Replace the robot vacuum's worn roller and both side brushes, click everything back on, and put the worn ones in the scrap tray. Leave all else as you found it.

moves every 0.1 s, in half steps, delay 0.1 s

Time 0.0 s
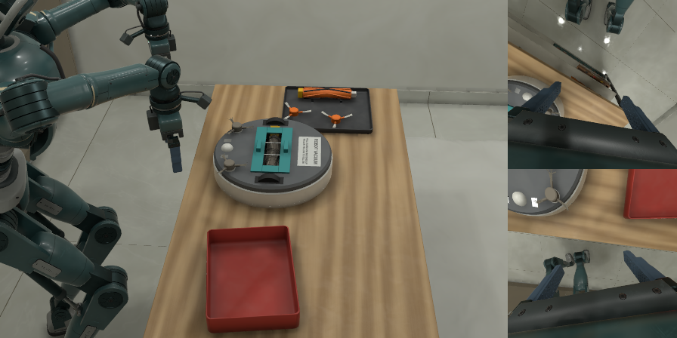C538 R449712537501600500525499403110e397643483 L432711623501600500475500597110e395672688

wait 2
R500498496500504500500
R501496492502508498500
R502492486504514498500
R504490482504520498500
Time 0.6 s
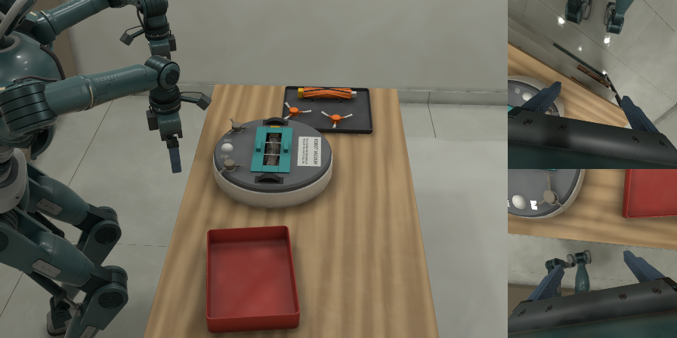C538 R449711536501600501521500402110e396643482 L432711623501600500475500597110e395672688

R504488478506526497500
R503486474508530497500
R501486470510534497500
R503486468512538497500
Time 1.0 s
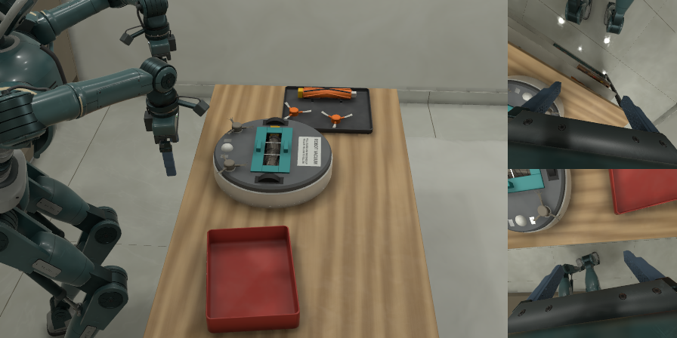C538 R449708530504600506500506400110e392646478 L432711623501600500475500597110e395672688

R501486468514542498500e472536465
R501488470516546500500e474544463
R499492474520548502500
R501494476522548504500
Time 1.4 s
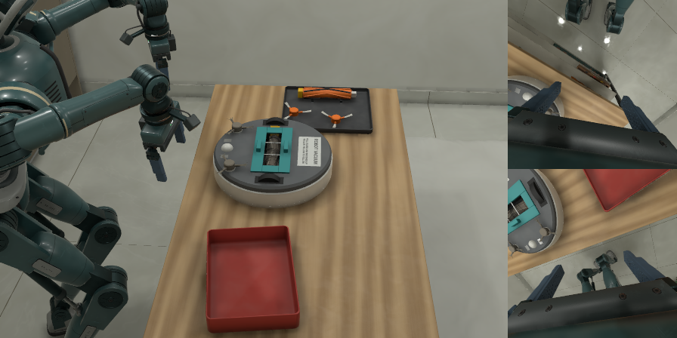C538 R450705523509598516468518407110e386654470 L432711623501600500475500597110e395672688

R500496482523548507500e481558472
R499498488525548509500e487568472
R500502496529546513500e494572477
R503502506529544515500e504572484
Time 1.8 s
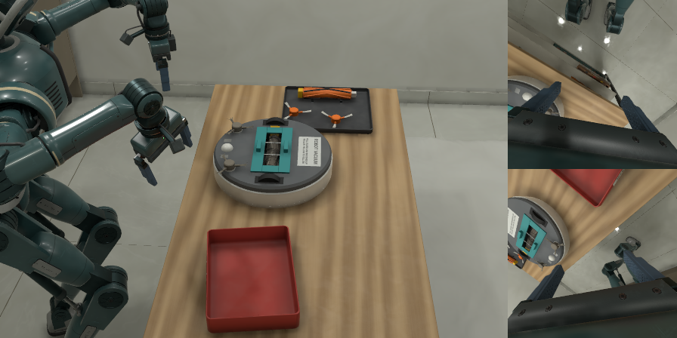C538 R450705519512594531435531430110e381667463 L432711623501600500475500597110e395672688

R506504517528542517500e515574492
R507502529528540519500e525572497
R506498539528536523500e534570506
R509496549525530525500e545566513
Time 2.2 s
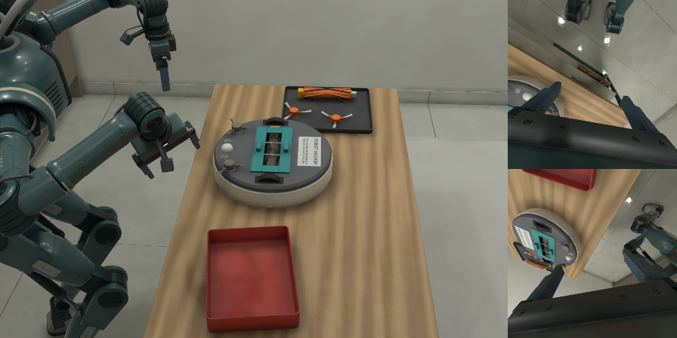C538 R451705524512587548413533462110e384683461 L432711623501600500475500597110e395672688

R510496557521524524500e554560522
R511494566518520524500e559546529
R511496568511514525500e565536535
R510498572506506523500e566522539
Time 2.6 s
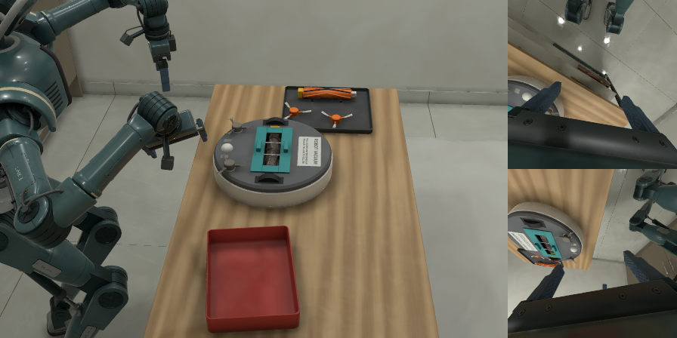C538 R453704537505580559403519483110e395696466 L432711623501600500475500597110e395672688

R510506574498500518500e566510543
R510512572493496513500e563498545
R509516565487494511500e558488544
R508518559483492506500e553484546
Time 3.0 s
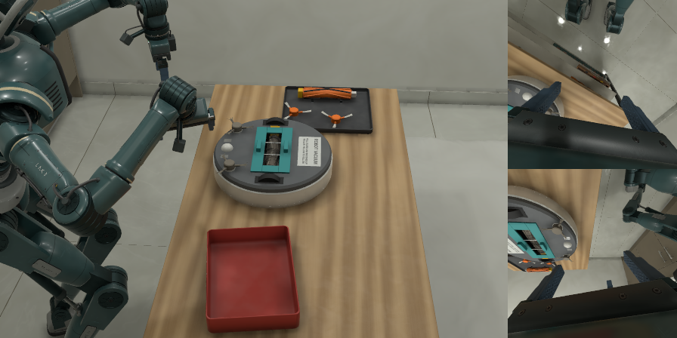C538 R455706553494582557402505482110e410699475 L432711623501600500475500597110e395672688

R508520553479490504500e549474546
R507518545478490502500e544464543
R508516539476492499500e536460538
R508514533476494497500e534464540
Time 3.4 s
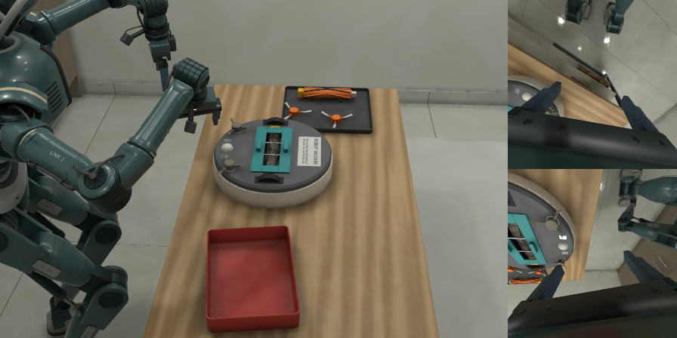C538 R457710564488590543403499475110e421693486 L432711623501600500475500597110e395672688

R509510525476496495500e526460539
R510510519475498493500e522456537
R511506513477498491500e518458534
R511502509477498491500e515460532
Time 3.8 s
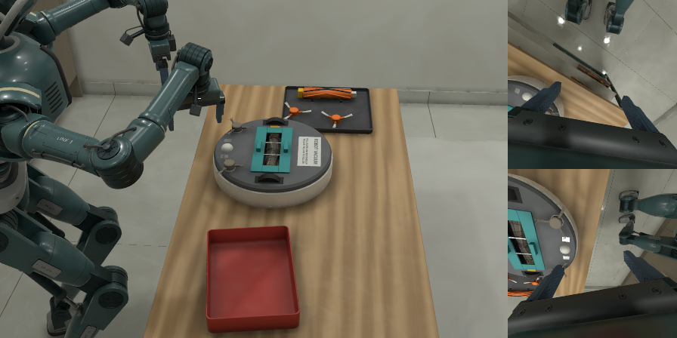C538 R459713569490596525404497473110e427684494 L432711623501600500475500597110e395672688

R511502505479500492500e511458529
R512502501481502492500e507464525
R512498499483502492500e506468523
R510496497487502495500e504474519
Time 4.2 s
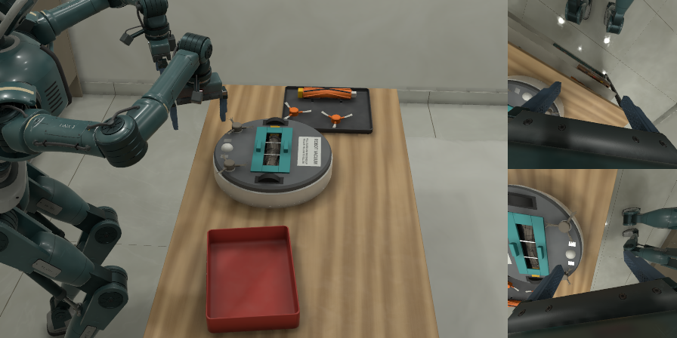C538 R462713570496600509404499473110e430675501 L432711623501600500475500597110e395672688

R508496497489502495500e502476516
R506498497490500495500e501482512
R506498499494500497500
hold
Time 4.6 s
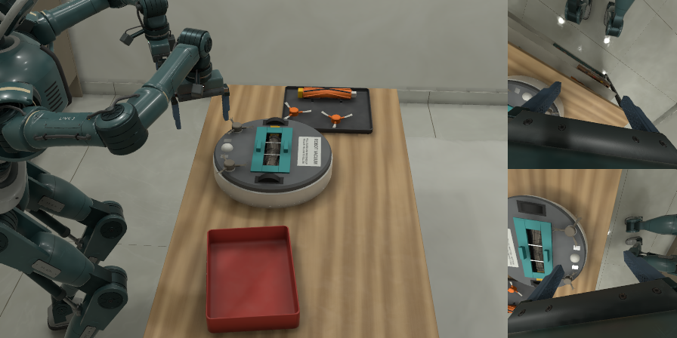C538 R464712570500600501403500474110e430670504 L432711623501600500475500597110e395672688

hold
hold
B504500495
B515498482
B529496465
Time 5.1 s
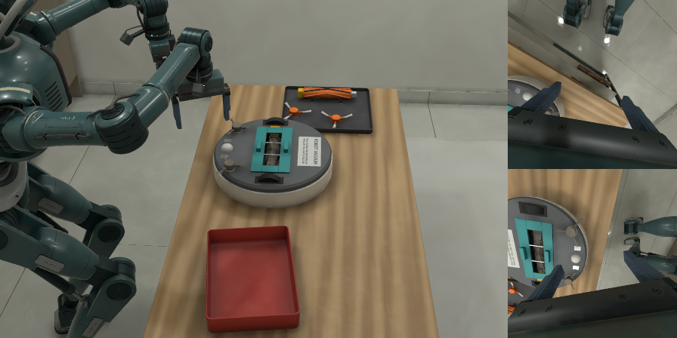C538 R464712569500600500403500474110e430670504 L432711623501600500476500597110e396672688

R506504497500500500500 B542494450
R504502498 B551492440
B555491435
B553492436
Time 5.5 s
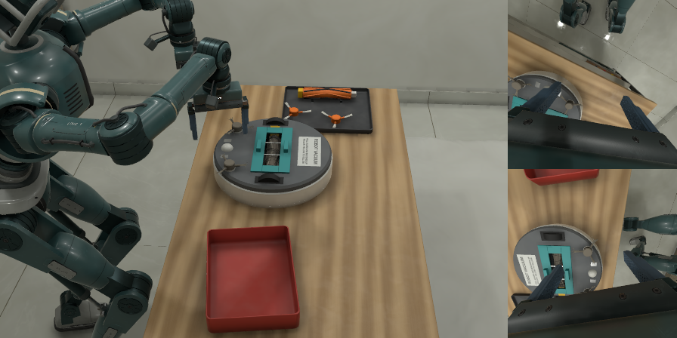C538 R477712553500600500401500488110e435670493 L453711610501600500489500599110e427672679

B547493442
B539494452
B526496467
B512498485
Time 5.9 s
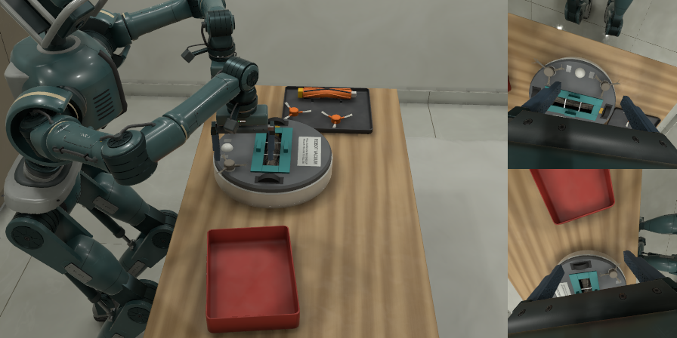C538 R491712529500600501400500506110e438670478 L477711590500600500507500600110e463672663

hold
hold
hold
hold
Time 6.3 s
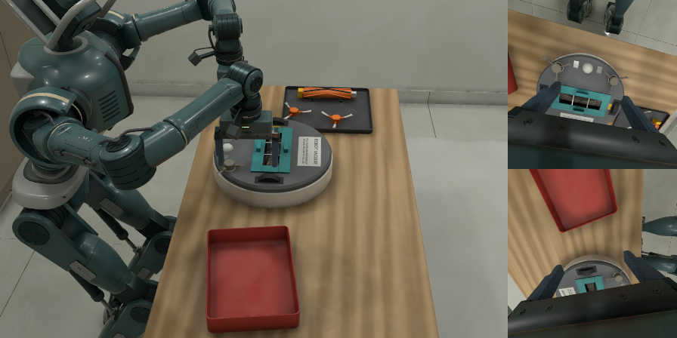C538 R492712526500600500400500509110e438670476 L480711587501600500510500600110e468672660

hold
hold
R500500500500500500492 L500502502500496500460
L497506506500488500460
L495510510500480500460
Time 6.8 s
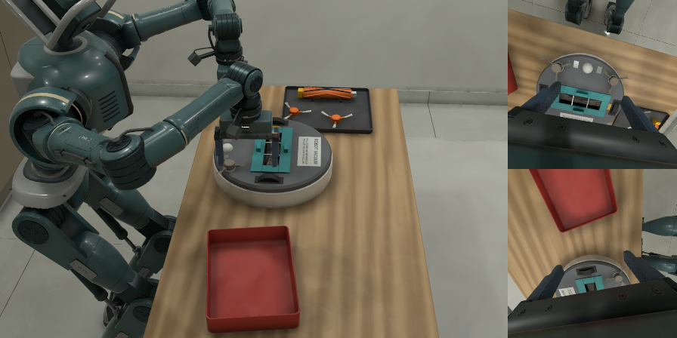C538 R492712526500600500400500509109e438670476 L480711587501600500509500600107e468672660

R500500502 L493514513500472500460
R505504513 L492516515500466500460
R511510529 L492516517500464500500
R518516556 L492516517500464500500
